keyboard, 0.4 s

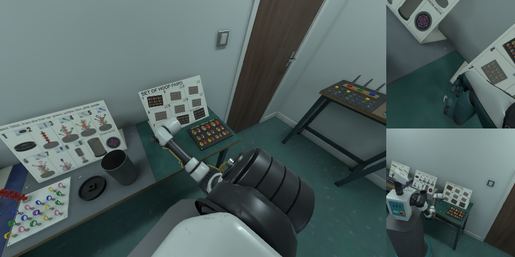R -183 635 480, 0 100 0, -71 0 70, 4, tips 18 33 107, 18 61 108, 6 43 74, -10 40 66, -21 39 60. Base. Head -48 47. Camera 664, 0 74 68, 100 0 0

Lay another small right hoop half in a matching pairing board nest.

> d2 r2 s1 e16
